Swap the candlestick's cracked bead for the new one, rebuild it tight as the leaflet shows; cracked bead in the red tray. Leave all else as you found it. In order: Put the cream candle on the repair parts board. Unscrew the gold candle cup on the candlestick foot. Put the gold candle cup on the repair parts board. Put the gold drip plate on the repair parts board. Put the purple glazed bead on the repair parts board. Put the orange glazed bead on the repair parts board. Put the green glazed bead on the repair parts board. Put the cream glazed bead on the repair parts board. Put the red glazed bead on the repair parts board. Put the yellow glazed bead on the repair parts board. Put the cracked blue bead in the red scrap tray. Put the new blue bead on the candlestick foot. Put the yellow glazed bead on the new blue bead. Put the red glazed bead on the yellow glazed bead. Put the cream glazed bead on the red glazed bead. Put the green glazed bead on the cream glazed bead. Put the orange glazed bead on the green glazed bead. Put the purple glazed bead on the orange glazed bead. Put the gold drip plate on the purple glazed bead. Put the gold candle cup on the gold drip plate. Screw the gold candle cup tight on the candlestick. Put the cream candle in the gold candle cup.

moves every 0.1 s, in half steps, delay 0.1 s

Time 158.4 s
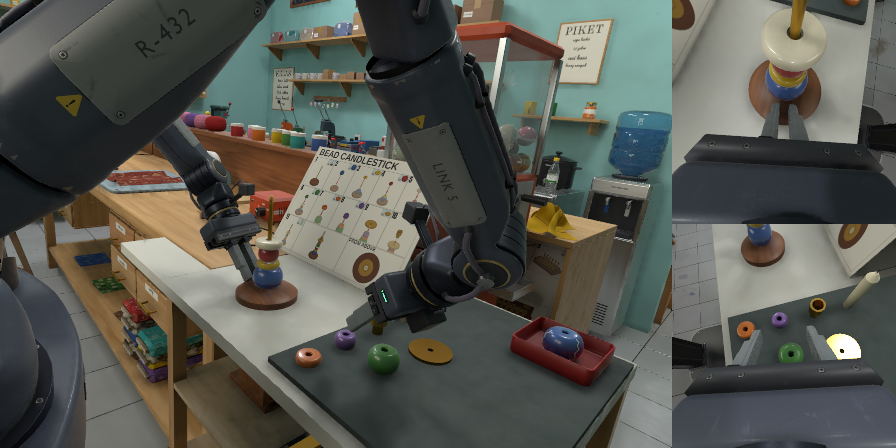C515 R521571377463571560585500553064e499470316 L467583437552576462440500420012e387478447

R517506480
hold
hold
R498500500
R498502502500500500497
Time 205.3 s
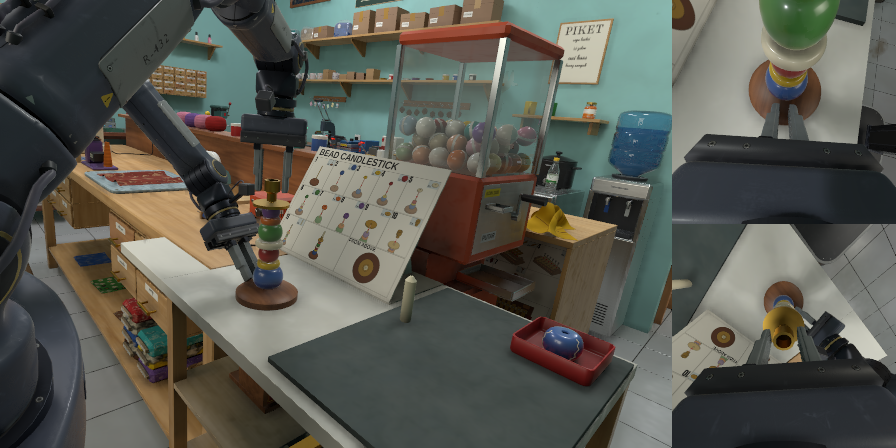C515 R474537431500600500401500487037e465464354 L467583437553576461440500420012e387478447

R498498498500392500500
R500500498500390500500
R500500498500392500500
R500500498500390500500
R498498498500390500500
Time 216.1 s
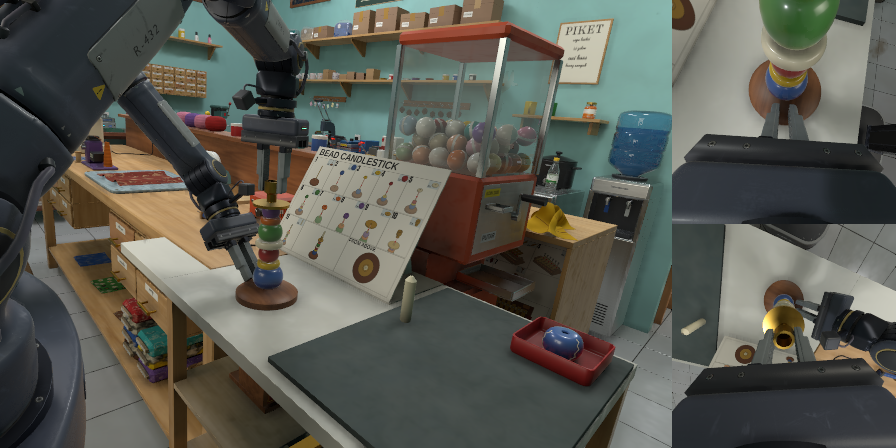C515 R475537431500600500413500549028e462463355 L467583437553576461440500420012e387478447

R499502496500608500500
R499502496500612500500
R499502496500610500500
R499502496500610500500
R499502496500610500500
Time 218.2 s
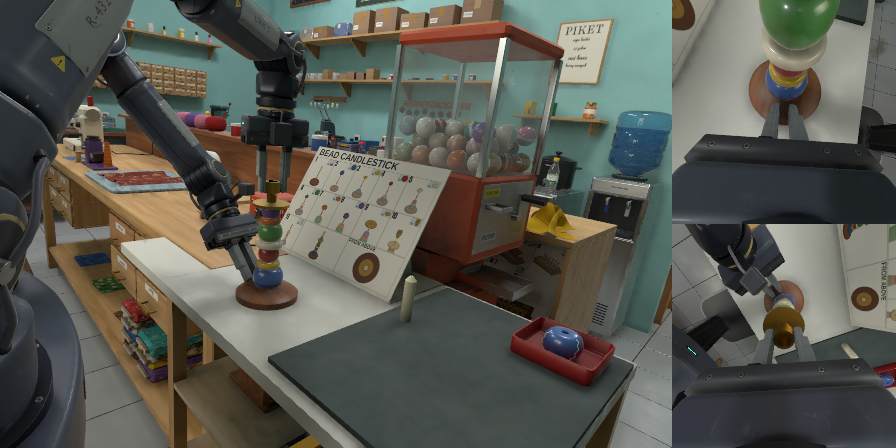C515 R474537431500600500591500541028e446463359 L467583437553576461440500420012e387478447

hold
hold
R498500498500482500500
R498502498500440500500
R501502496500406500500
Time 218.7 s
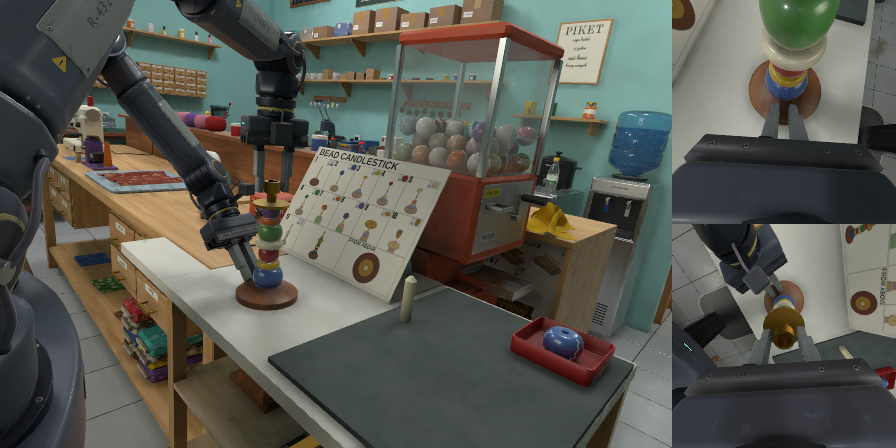C515 R474537431500600500587500550037e447463359 L467583437553576461440500420012e387478447

R501500496500392500500
R500500498500392500500
R498500498500388500500
R500498498500392500500
R500498498500390500500
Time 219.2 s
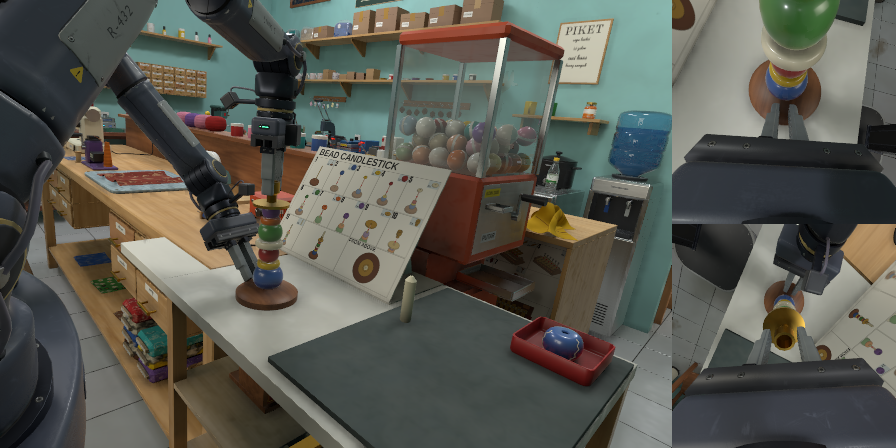C515 R474537431500600500506500600037e453462357 L467583437553576461440500420012e387478447

R500498498500390500500
R500500498500392500500
R501500496500390500500
R498498498500388500500
R498498498500390500500
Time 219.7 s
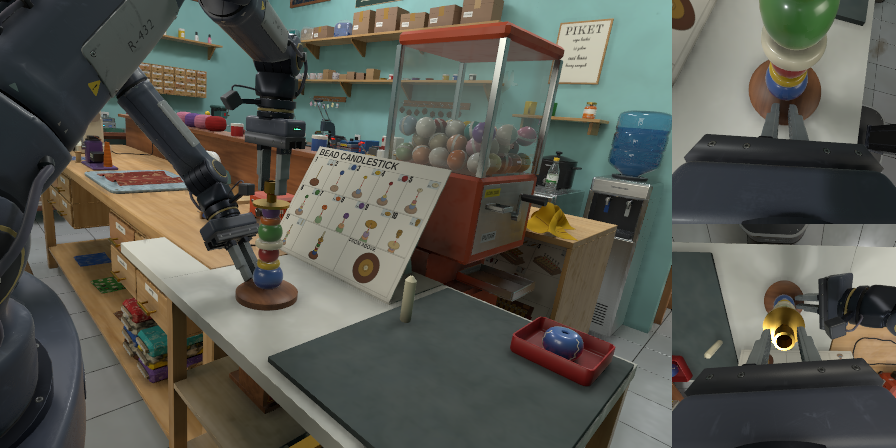C515 R474537431500600500419500559037e460463355 L467583437553576461440500420012e387478447

R500498498500390500500
R500500498500390500500
R500500498500390500500
R498500498500390500500
R498498498500390500500
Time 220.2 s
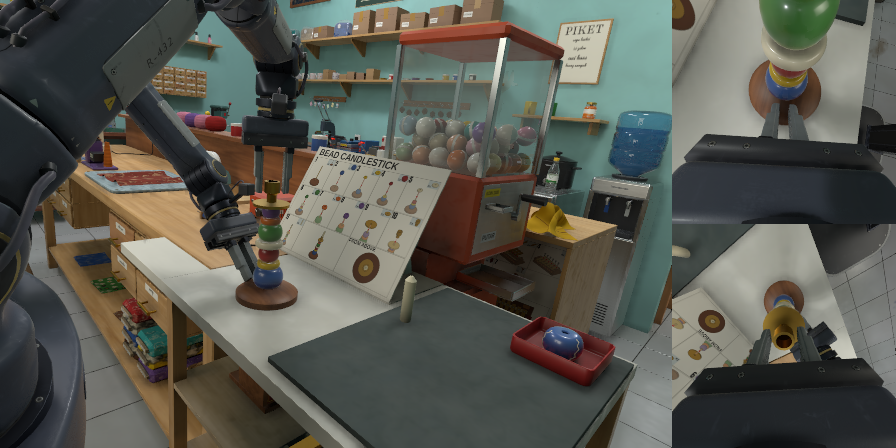C515 R474537431500600500407500463037e466465354 L467583437553576461440500420012e387478447

R500498498500390500500
R500498498500390500500
R500500498500388500500
R500500498500390500500
R500500498500390500500
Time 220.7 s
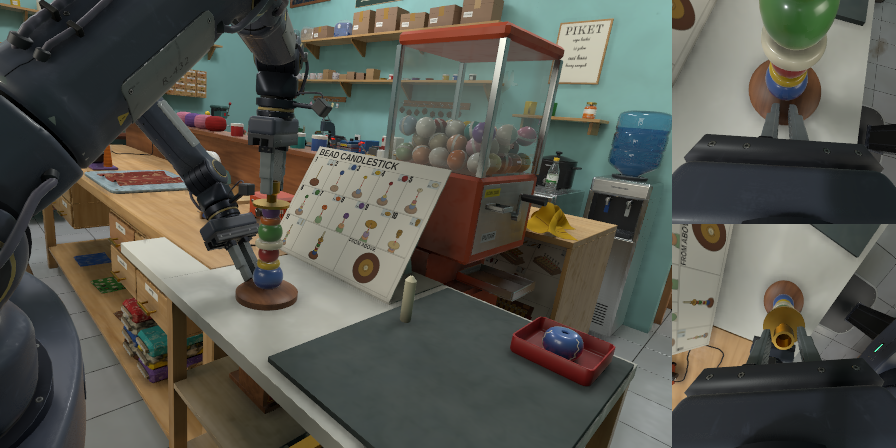C515 R474537431500600500483500402037e472467353 L467583437553576461440500420012e387478447

R500498498500390500500
R498498498502390500500
R500498498502390500500
R500500498500408500500
R500500498500448500500
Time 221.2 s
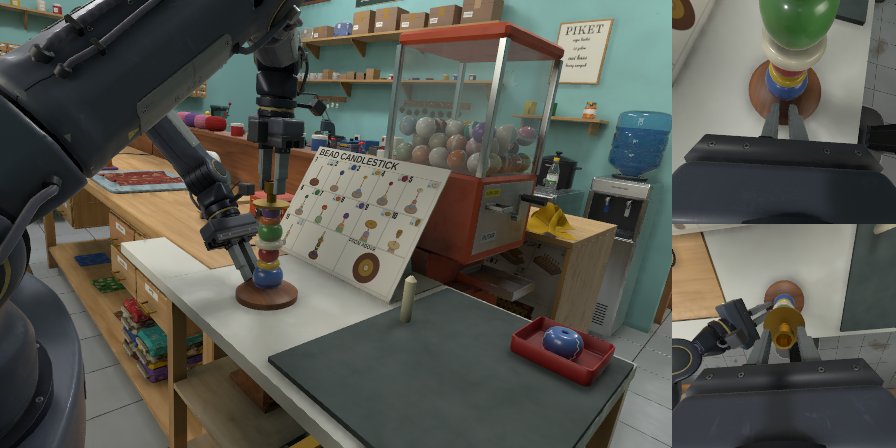C515 R474537431500600500573500431037e477470353 L467583437553576461440500420012e387478447

hold
hold
R498498498500500500480
hold
hold
R500500498
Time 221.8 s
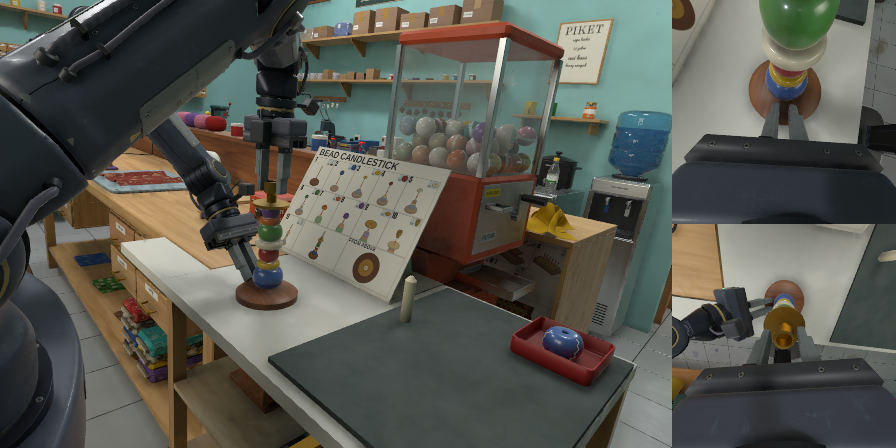C515 R474537431500600500582500443031e478471353 L467583437553576461440500420012e387478447

hold
hold
R500500498500518500500
R500500498500558500500
R500500498500594500500
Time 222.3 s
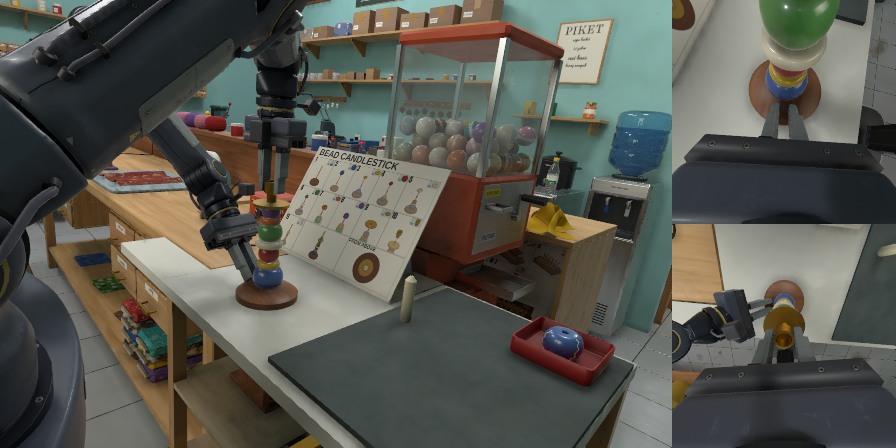C515 R474537431500600500576500435028e478471353 L467583437553576461440500420012e387478447

R500500498500610500500
R500500498500612500500
R500500498500610500500
R500500498500612500500
R501500496500610500500
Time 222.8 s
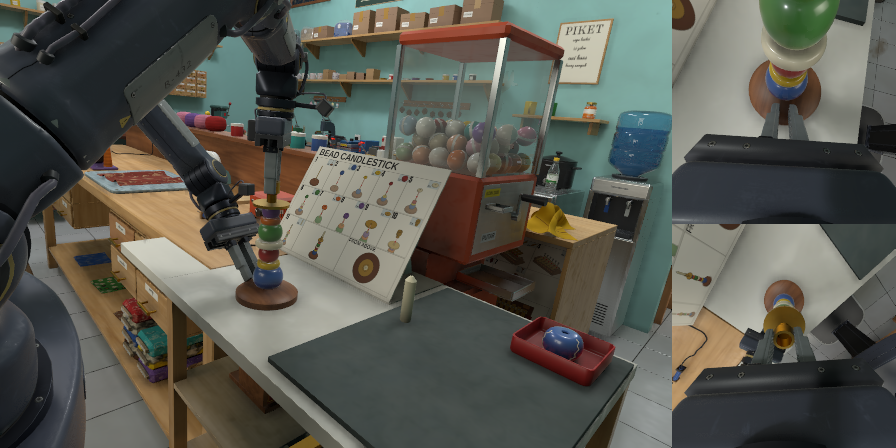C515 R474537431500600500488500401028e473468353 L467583437553576461440500420012e387478447

R501500496500610500500
R501500496498608500500
R501500496498608500500
R501502496498608500500
R501502496500612500500
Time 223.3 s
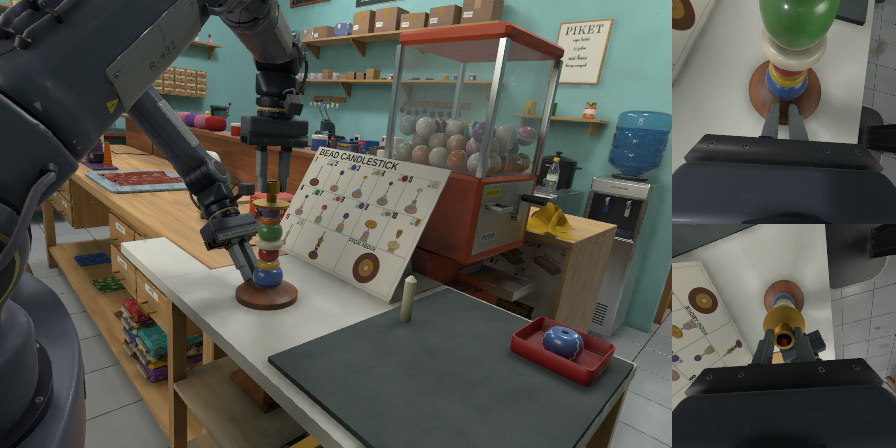C515 R474537431500600500410500457028e468465354 L467583437553576461440500420012e387478447

R501502496500612500500
R499502496500608500500
R499502496500608500500
R499502496500608502500
R499502496500610502500
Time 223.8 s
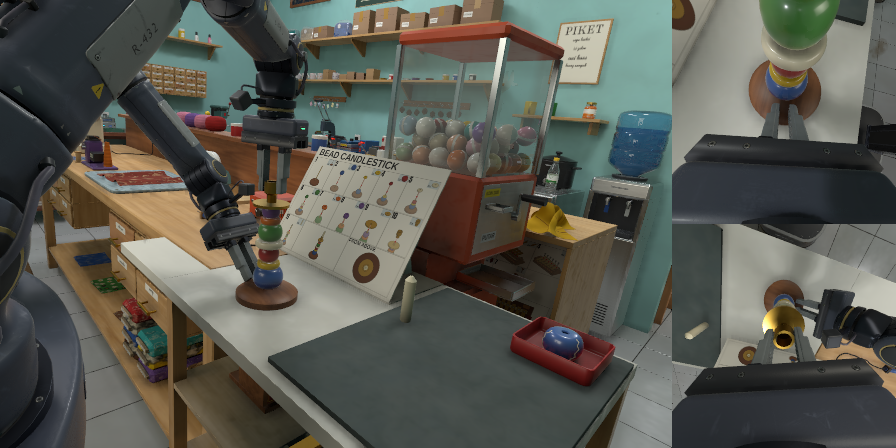C515 R475537431500600500415500553028e461463355 L467583437553576461440500420012e387478447

R499502496500610500500
R499502496500610500500
R499502496500612502500
R499502496500610502500
R499502496500608500500
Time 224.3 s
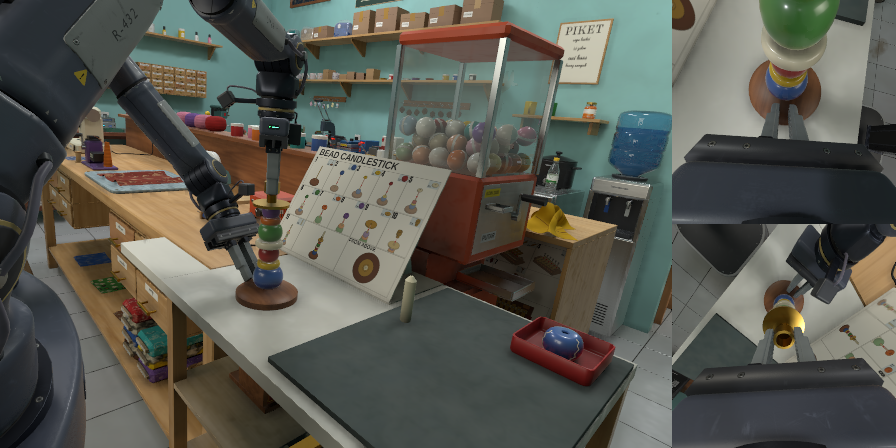C515 R475537431500600500500500600028e455462357 L467583437553576461440500420012e387478447

R498502498500610500500
R498502498500612500500
R498502498500610500500
R498502498500592500500
R498502498500552500500
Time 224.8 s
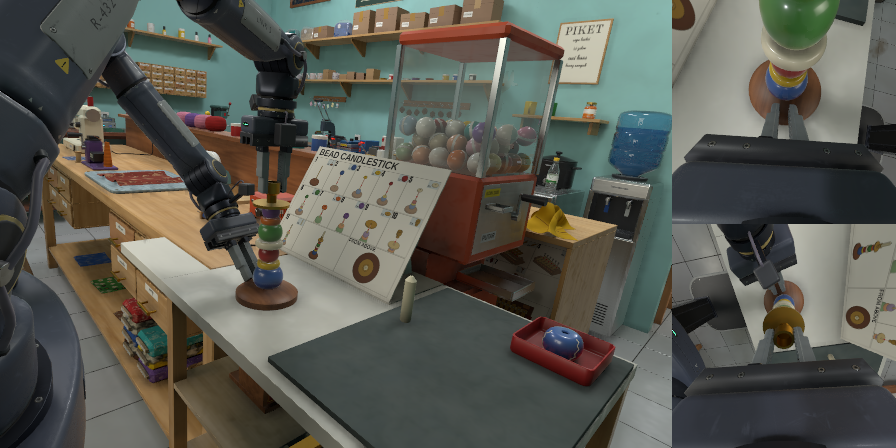C515 R475537431500600500584500554028e448462359 L467583437553576461440500420012e387478447

hold
hold
R500498498500500500500
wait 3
R500498498500500500510
R500498498500500500509
hold
hold
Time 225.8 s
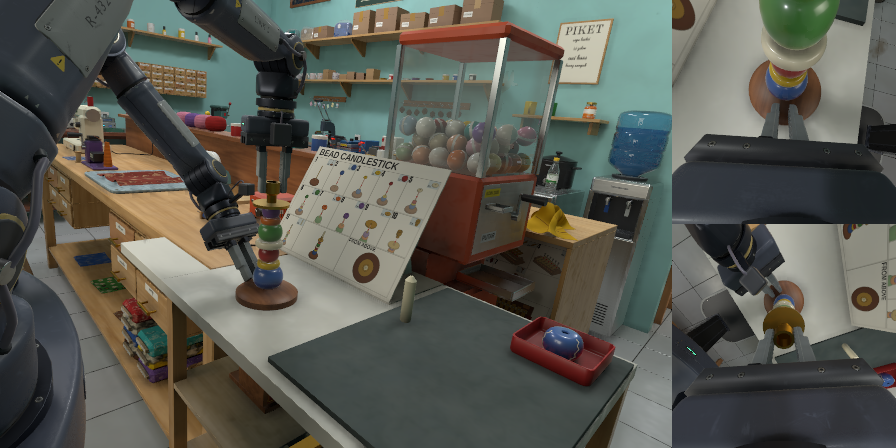C515 R474537431500600500591500541028e446462359 L467583437553576461440500420012e387478447

R500500498500498500500
R498502498500470500500
R498502498500428500500
R501500496500400500500
R501500496500392500500
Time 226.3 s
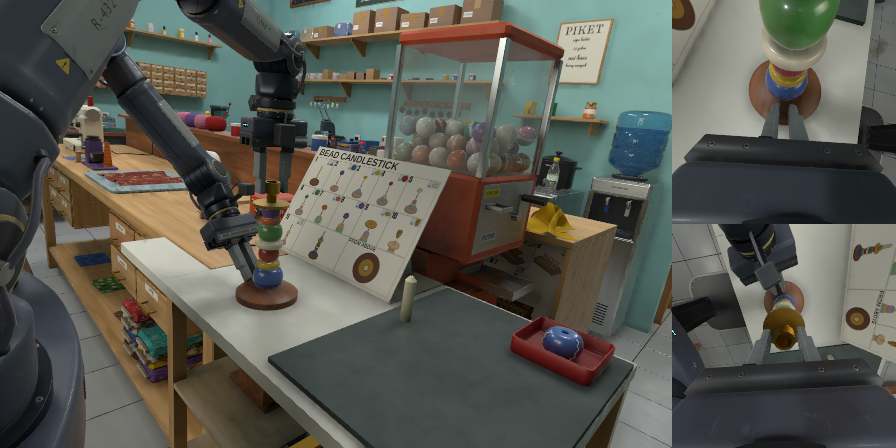C515 R474537431500600500572500569037e448462359 L467583437553576461440500420012e387478447

R498500498500388500500
R500498498500392500500
R500498498500390500500
R500498498500390500500
R500500498500390500500
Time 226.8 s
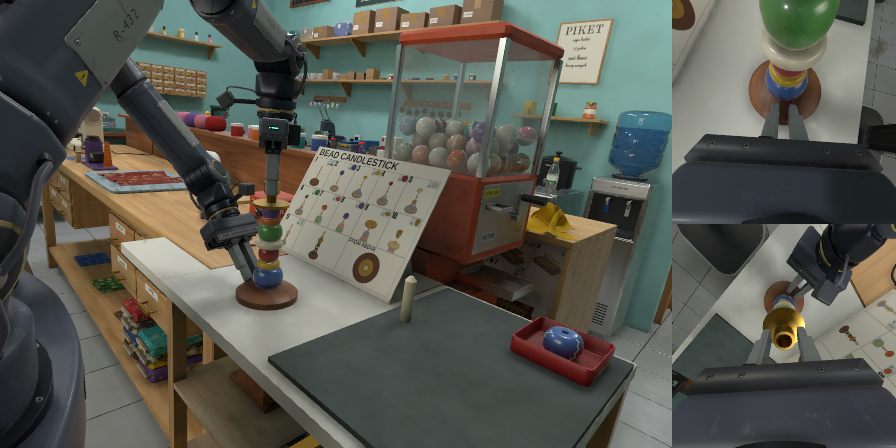C515 R474538431500600500479500598037e455462356 L467583437553576461440500420012e387478447

R500500498500392500500
R501500496500390500500
R498498498500390500500
R498498498500390500500
R500498498500390500500
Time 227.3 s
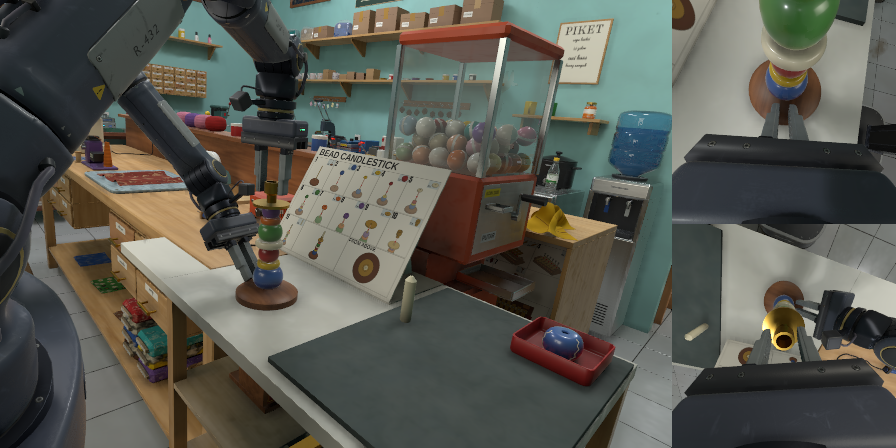C515 R474537431500600500407500536037e462463355 L467583437553576461440500420012e387478447

R500498498500390500500
R500500498500390500500
R500500498500388500500
R498500498500390500500
R498498498500390500500
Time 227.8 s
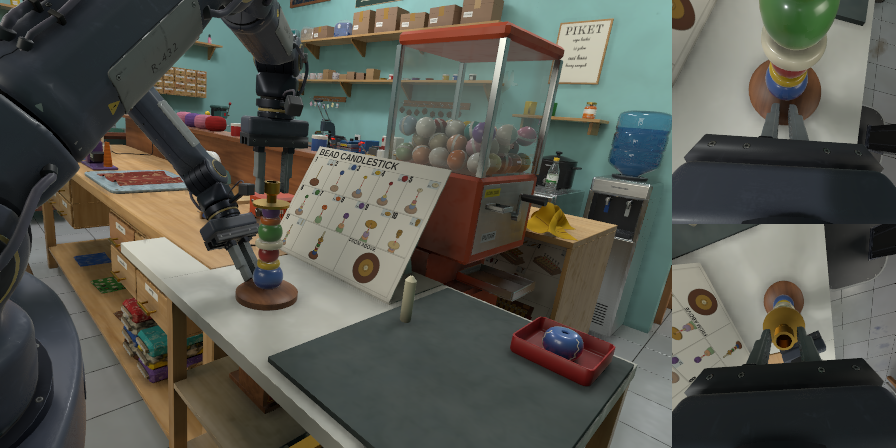C515 R474537431500600500420500439037e468465354 L467583437553576461440500420012e387478447

R500498498500392500500
R500498498500388500500
R500500498500388500500
R498500498502390500500
R500500498502388500500
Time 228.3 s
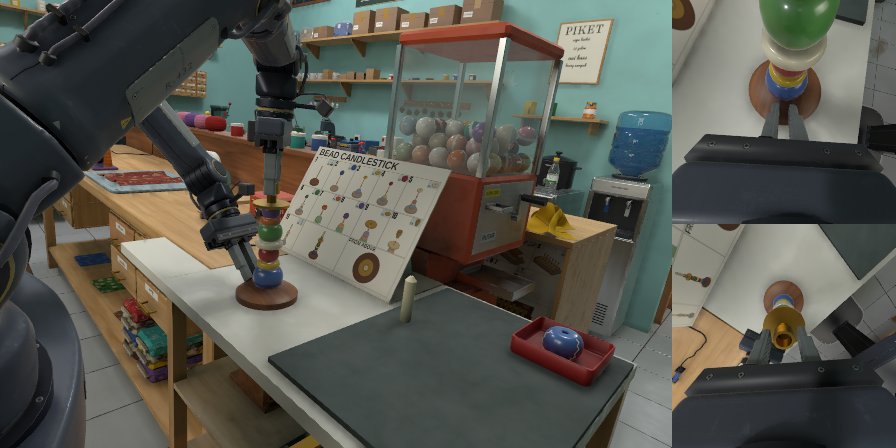C515 R474537431500600500508500400037e473468353 L467583437553576461440500420012e387478447

R500498498500388500500
R500498498500392500500
R498498498500420500500
R501500496500464500500
R498500498500492500500
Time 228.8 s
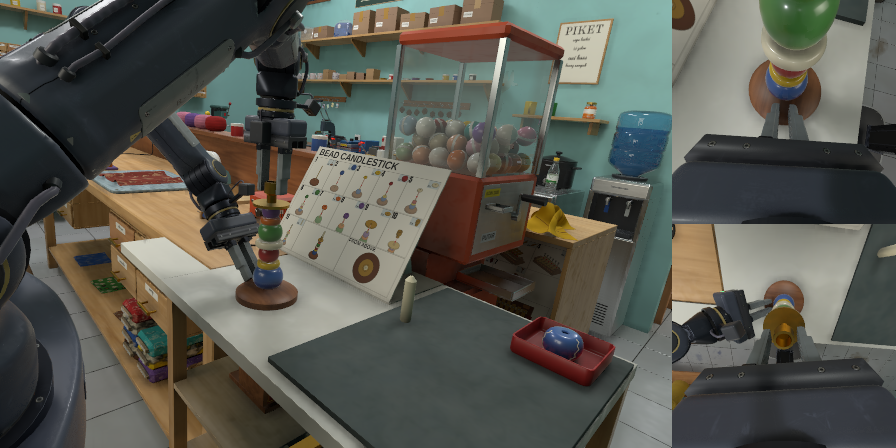C515 R474537431500600500581500442037e478471353 L467583437553576461440500420012e387478447

R500500498500500500480
hold
hold
hold
hold
hold
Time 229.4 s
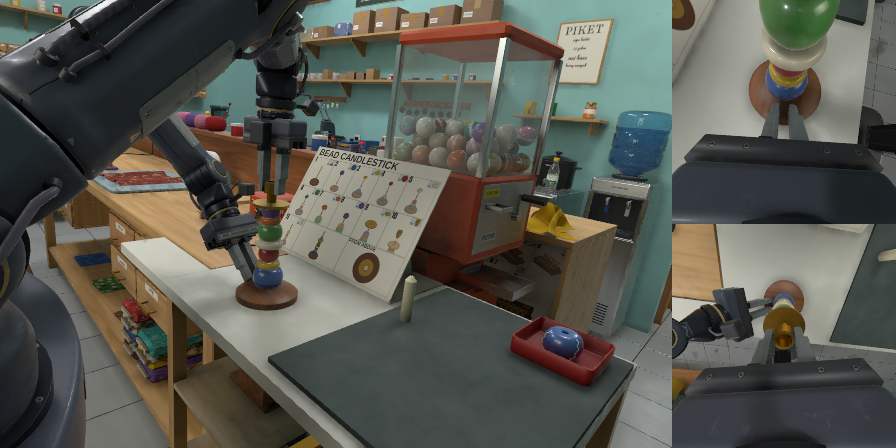C515 R474537431500600500582500442028e478471353 L467583437553576461440500420012e387478447

hold
R500498498500528500500
R500498498500574500500
R500500498500604500500
R500500498500610500500
R500500498500614500500
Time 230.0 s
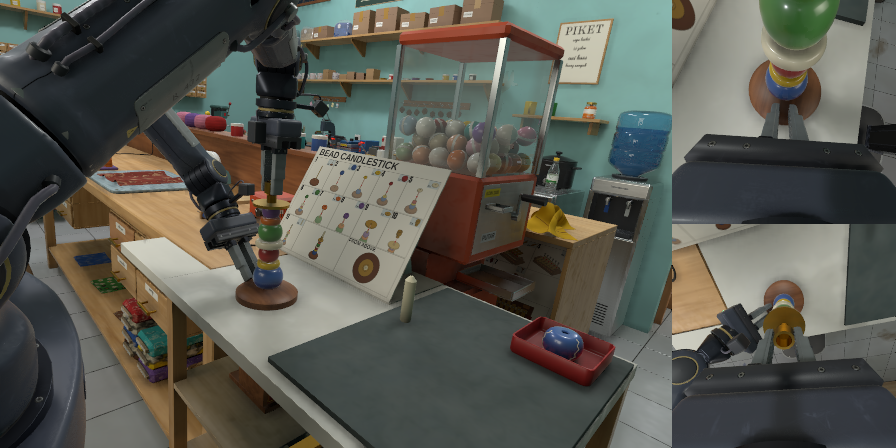C515 R474537431500600500549500413028e476470353 L467583437553576461440500420012e387478447

R500500498500612500500
R501500496500614500500
R501500496500612500500
R501500496500612500500
R501500496500612500500
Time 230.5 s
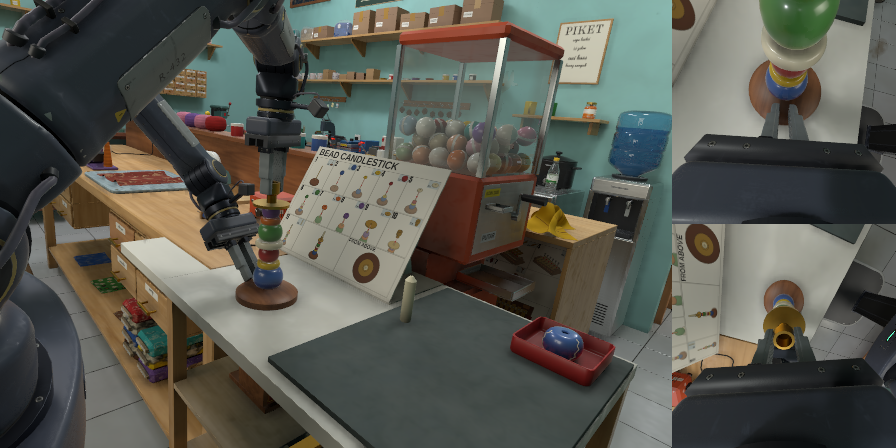C515 R474538431500600500449500414028e471466353 L467583437553576461440500420012e387478447

R501500496500614500500
R501500496500612500500
R501500496500612500500
R499500496500614500500
R499500496500612500500
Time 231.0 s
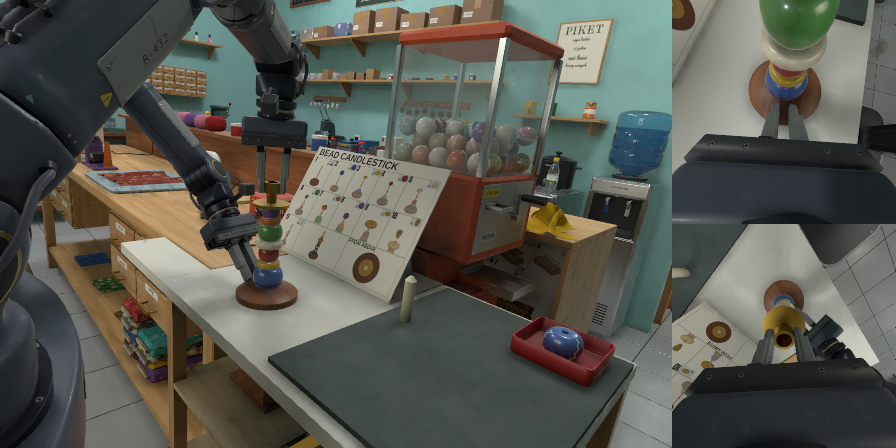C515 R474538431500600500400500500028e464464354 L467583437553576461440500420012e387478447

R499500496500612500500
R499500496500614500500
R499500496500614500500
R499500496500612500500
R499500496500612500500
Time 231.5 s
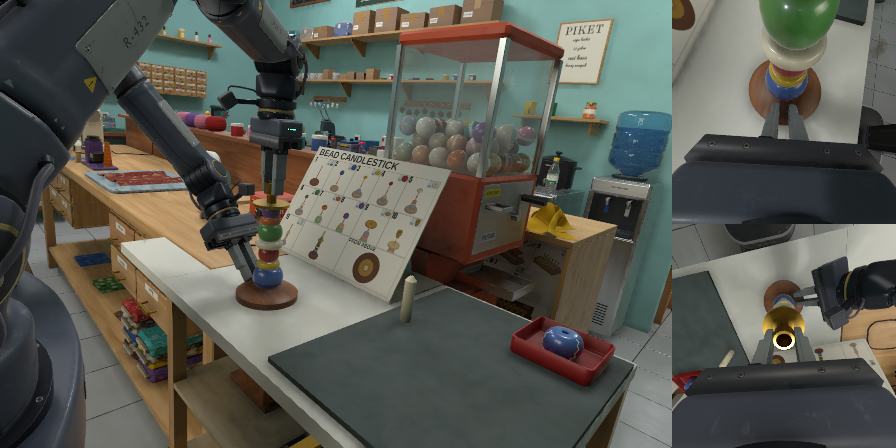C515 R475538431500600500449500586028e458462356 L467583437553576461440500420012e387478447

R499500496500600502500
R499500496500578502500
R499500496500554500500
R498500498500536500500
R498500498500524500500
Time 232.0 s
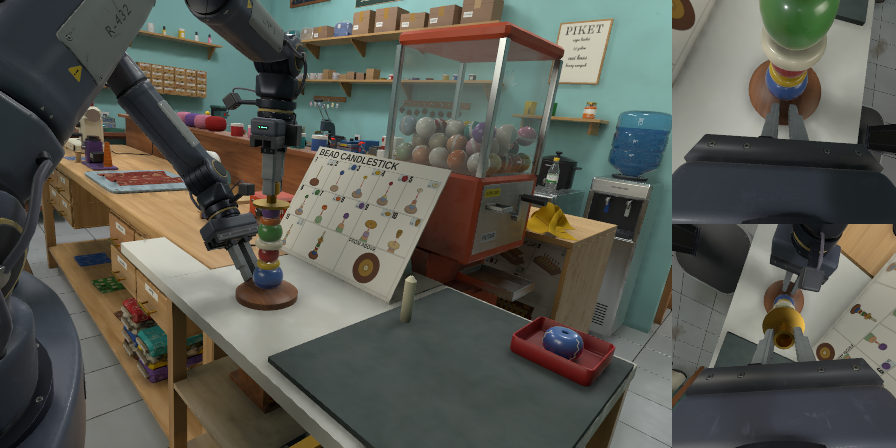C515 R475538431500600500525500597028e452462357 L467583437553576461440500420012e387478447

R498500498500520500500
R498500498500518500500
R498500498500520500500
R498500498500520500500
R498500498500520500500
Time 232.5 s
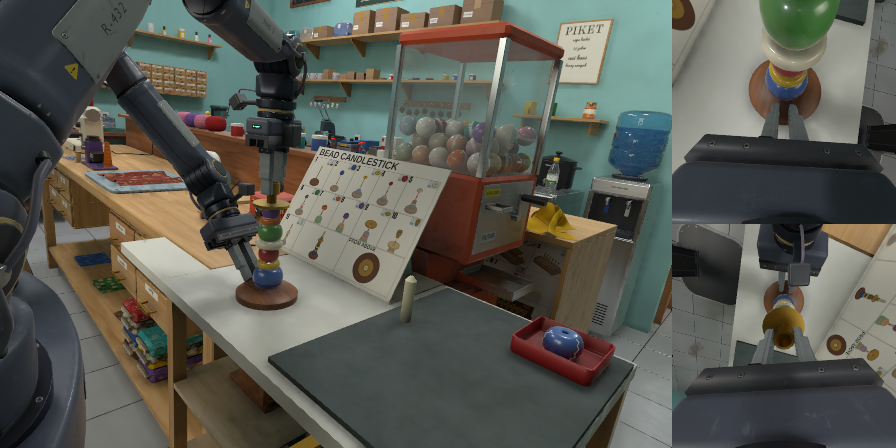C515 R475538431500600500543500590028e451462358 L467583437553576461440500420012e387478447

R498500498500520500500
R498500498500520500500
R498500498500520500500
R500498498500494500500
hold
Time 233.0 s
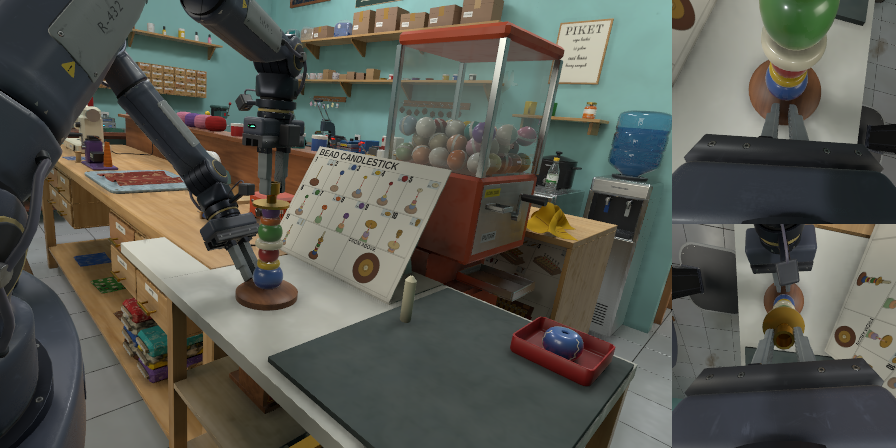C515 R475538431500600500558500582028e450462358 L467583437553576461440500420012e387478447

R500498498500492500500
hold
hold
R500498498500500500513
hold
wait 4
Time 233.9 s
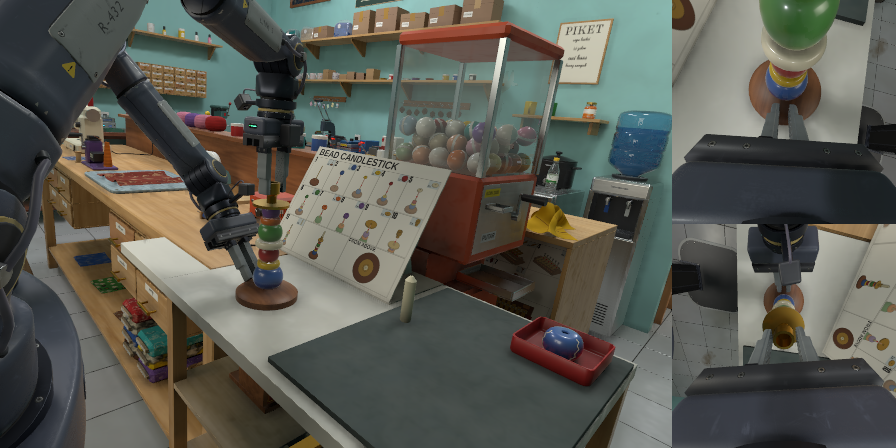C515 R475537431500600500553500585040e450462358 L467583437553576461440500420012e387478447

R500492498
R500474498
R507462495500496500500
R524466489500490500500
R547482484500484500500
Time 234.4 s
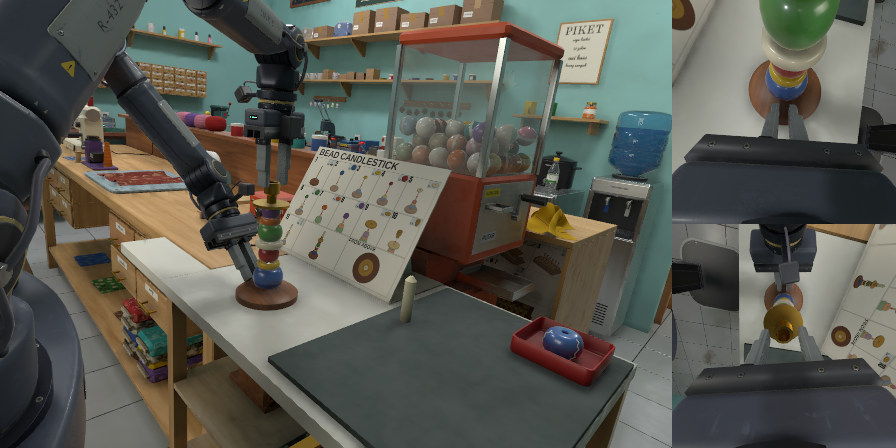C515 R475533431500600500552500585041e450462357 L467583437553576461440500420012e387478447

R570508480500478500500
R584530476500472500500
R591544473500468500500
R591550471500468500500
R587550472500470500500
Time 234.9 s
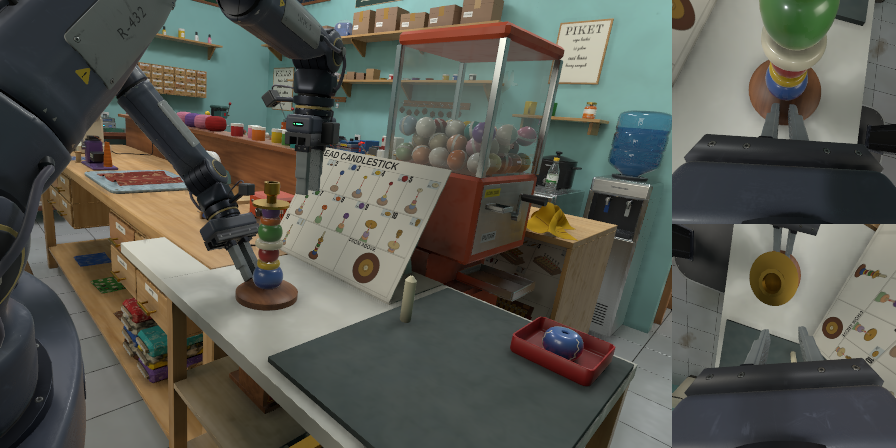C515 R493536426500600500533500595041e461464356 L467583437553576461440500420012e387478447

R591550473500470500500
R591548475502470500500
R591550475500470500500
R589548474500470500500
R587548474500470500500
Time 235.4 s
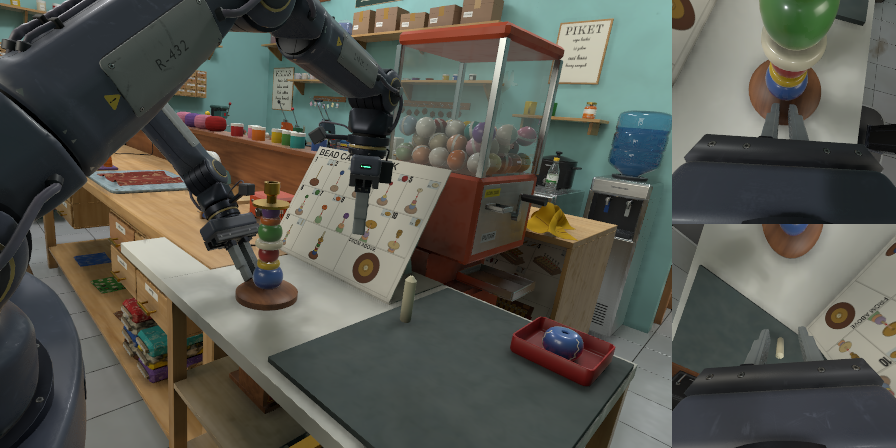C515 R517550419500600500505500600041e475472356 L467583437553576461440500420012e387478447

R585546474502470498500
R574542476500474498500
R555530484500482500500
R536520489500488500500
hold
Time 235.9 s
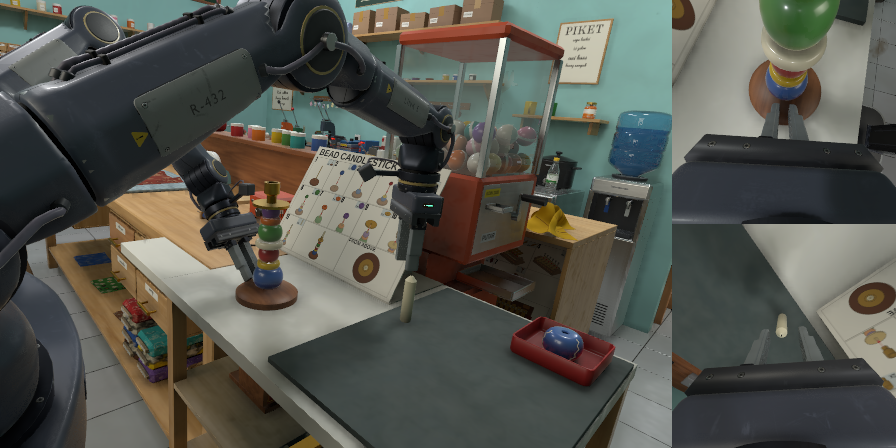C515 R537561413500600500481500598041e488484356 L467583437553576461440500420012e387478447

hold
hold
R500500498
R500506498500500500496
R498520498
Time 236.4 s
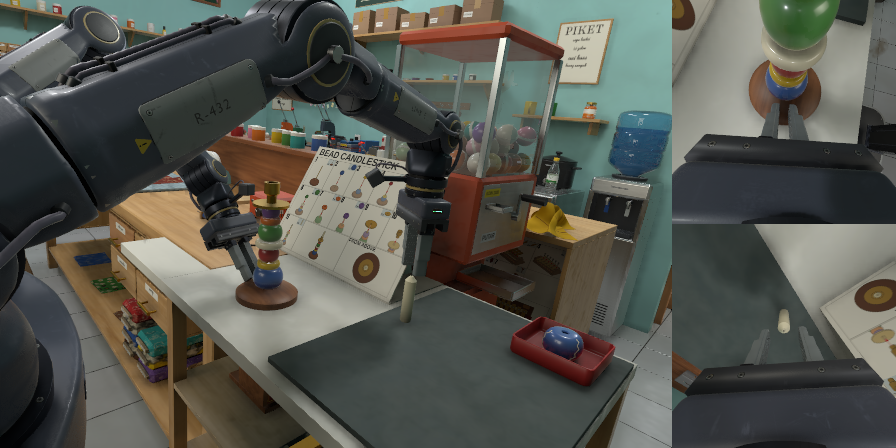C515 R540562413500600500479500598041e489486355 L467583437553576461440500420012e387478447

R498536498500500500492
R500544500
R498544500
R498532500
R498520498
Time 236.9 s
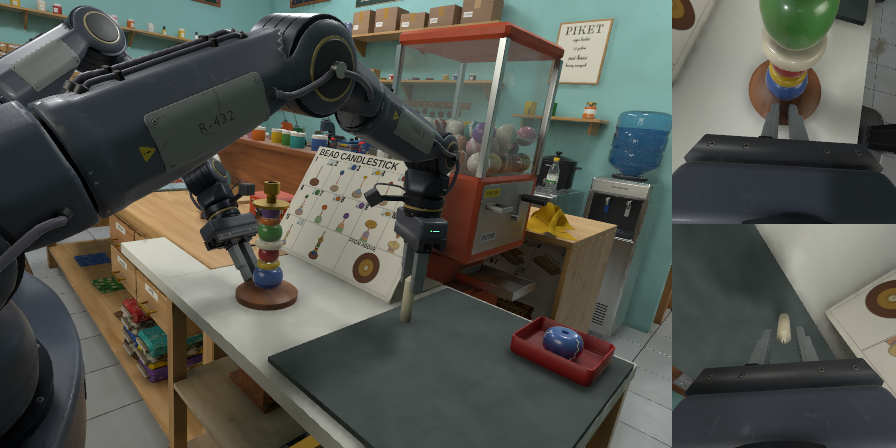C515 R540572413500600500479500598033e490489357 L467583437553576461440500420012e387478447

hold
hold
R500498498502500500480
hold
hold
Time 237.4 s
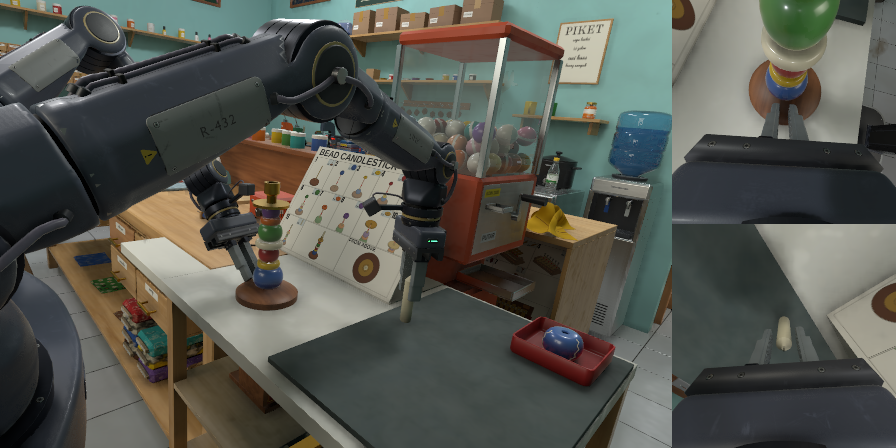C515 R539574413500600500479500598033e491490357 L467583437553576461440500420012e387478447

hold
hold
hold
hold
hold
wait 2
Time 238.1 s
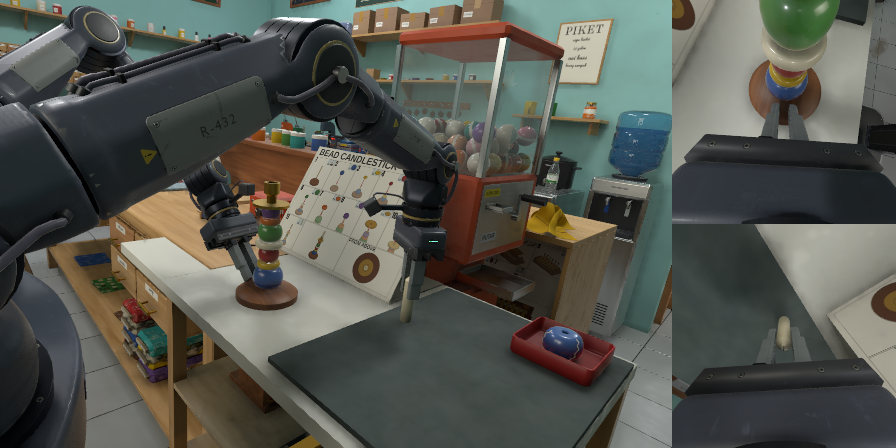C515 R540574413500600500479500598019e491490357 L467583437553576461440500420012e387478447

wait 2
R496476499
R492450501500496500500
R475422507500488498500
R454412512500480500500
R435408515498474500500
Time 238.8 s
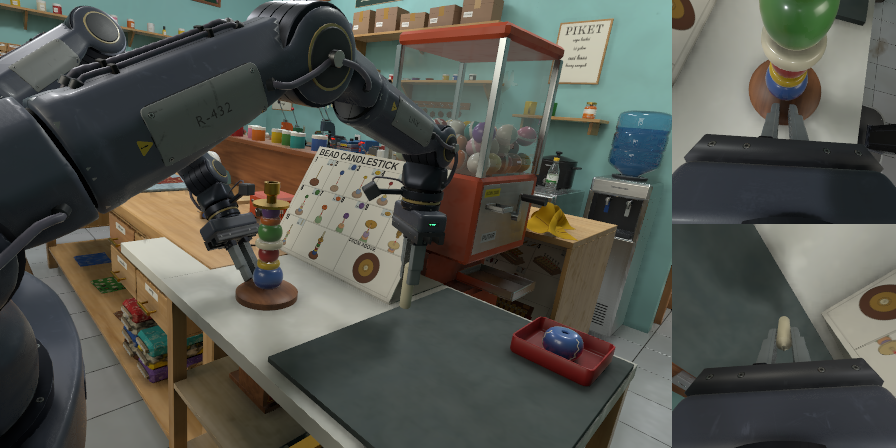C515 R538566413500600501475500597019e489485355 L467583437553576461440500420012e387478447

R429416518498470500500
R423418519500466500500
R418420521500464502500
R421424519500466502500
R420424521500466500500
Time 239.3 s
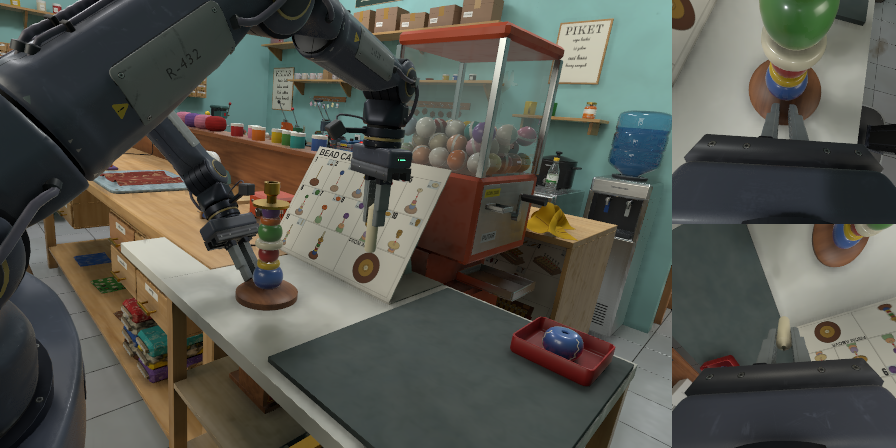C515 R518543419500600500449500586019e478471352 L467583437553576461440500420012e387478447

R418422521500464500500
R416426520500466500500
R414432522500468500500
R408442523500472500500
R402458524500476500500
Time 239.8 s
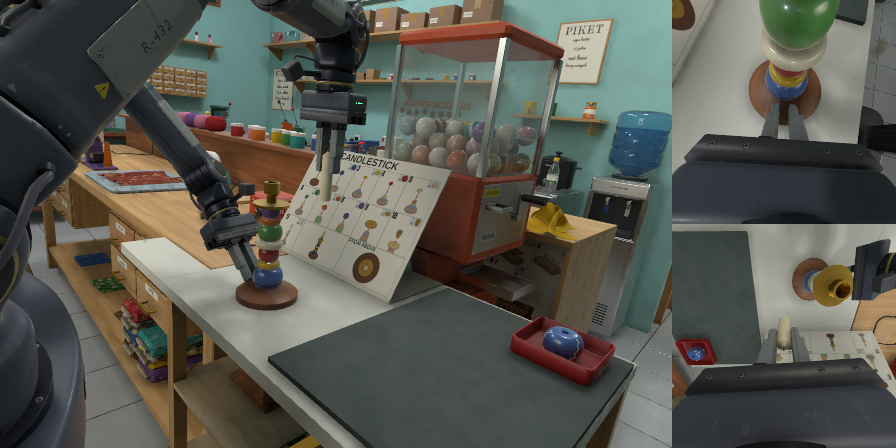C515 R497523425500600501425500566019e468463351 L467583437553576461440500420012e387478447

R404478525500484500500
R424498520498492502500
R448506513
R475506505
R492502499502500500500
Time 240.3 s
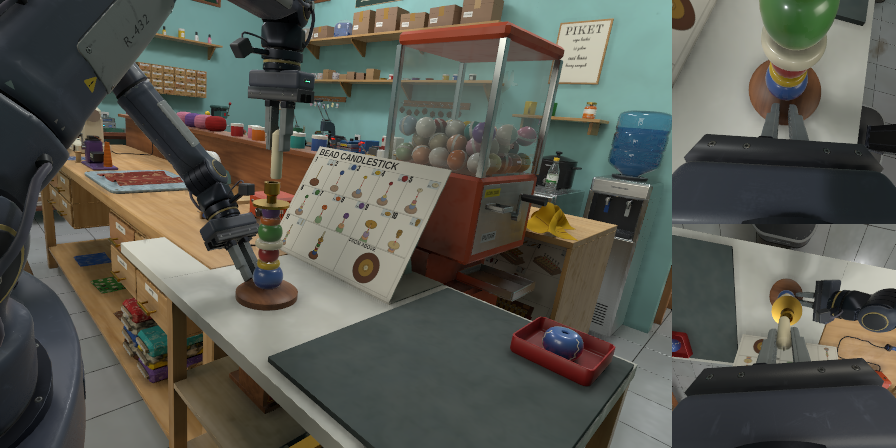C515 R475518431500600499417500556019e459462354 L467583437553576461440500420012e387478447

hold
hold
hold
R502504498
R502508498
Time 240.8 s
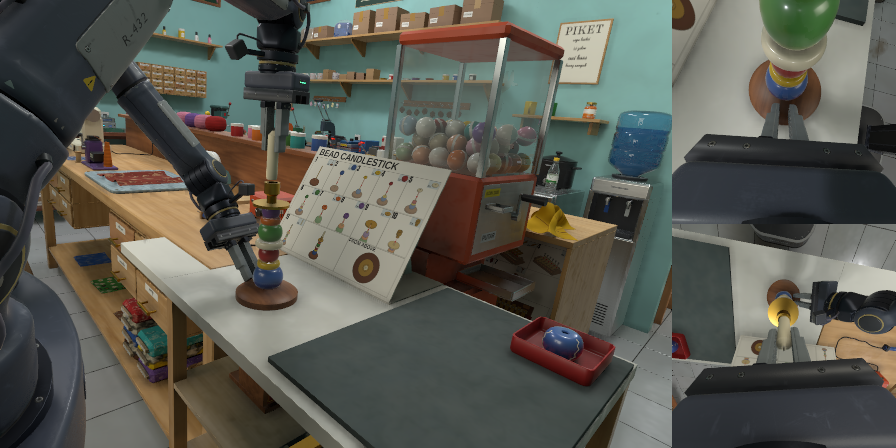C515 R474519431500600500417500556019e458461354 L467583437553576461440500420012e387478447

R502510498
R502510498
R501512496
R501512496
R500510498
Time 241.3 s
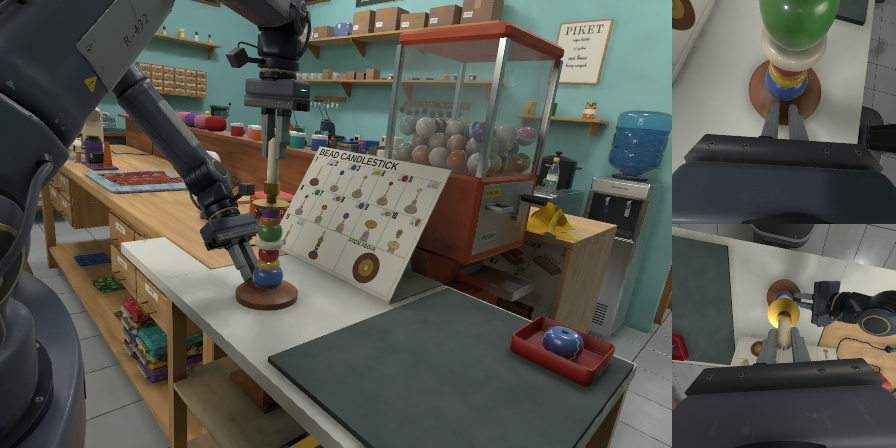C515 R475522431500600500417500556019e459461354 L467583437553576461440500420012e387478447

R500510498
R500510498
R500510498
R500508498
hold
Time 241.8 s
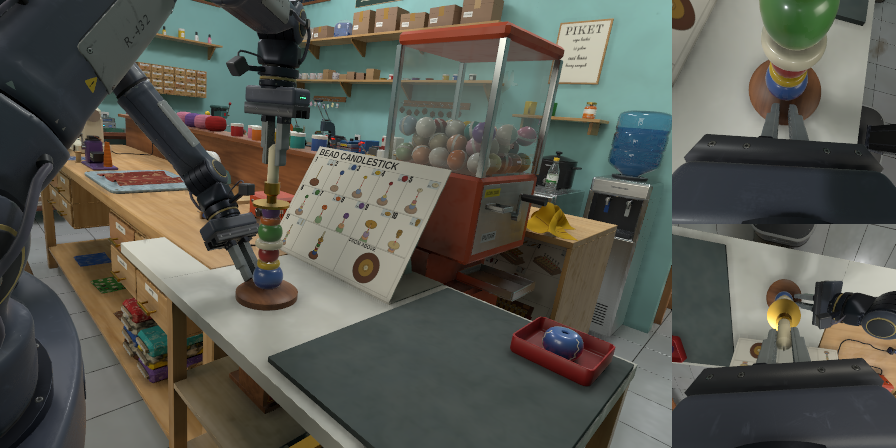C515 R475525431500600500417500556019e459462354 L467583437553576461440500420012e387478447

hold
R498498498500500500513 L496510497
L496490497
R498496498 L494464499502500502512
R499478496 L485430506
R499454494500500500508 L471410516502500500531
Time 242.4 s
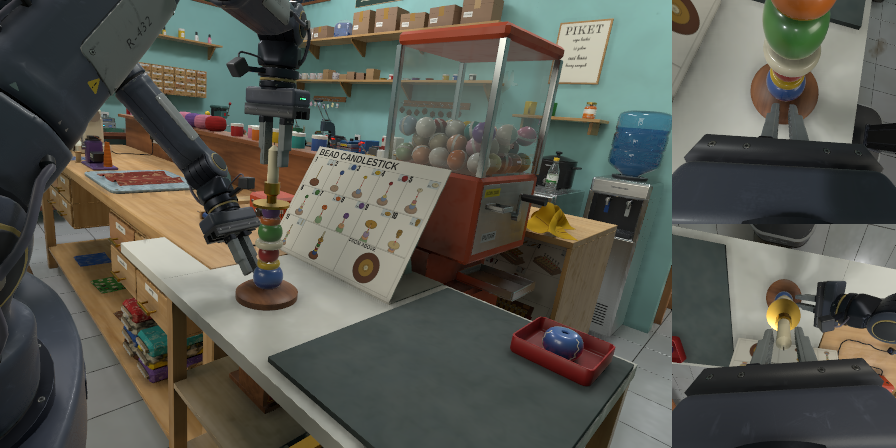C515 R475525431500600500417500556032e459462354 L466578437552576462440500420012e386476445

R495432489 L455404530
R491422479500500500518 L447412535500500500540
R486416460 L444416538500500502527
R478418442500500500523 L449422535500500502520
R473428432 L460438527
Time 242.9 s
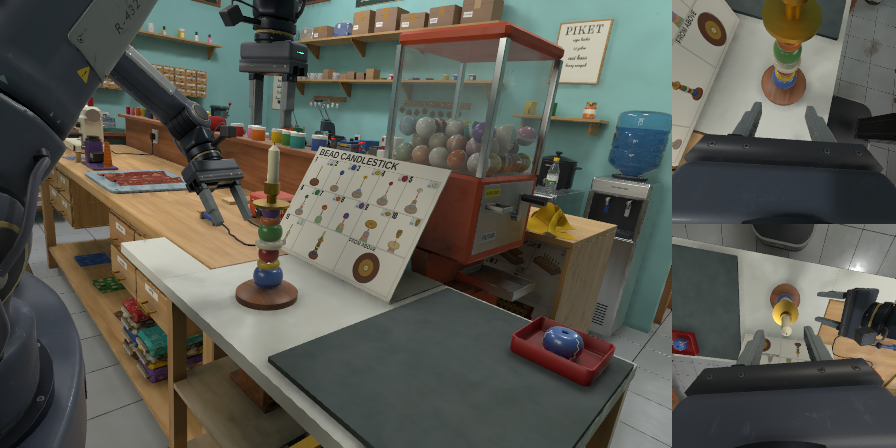C515 R472506425500600500417500556063e457458350 L453554446552577463441501419069e373461434

R473438432500500500514 L473458518
R480452445 L486480510
R485466462 L496494501
R493484479
hold
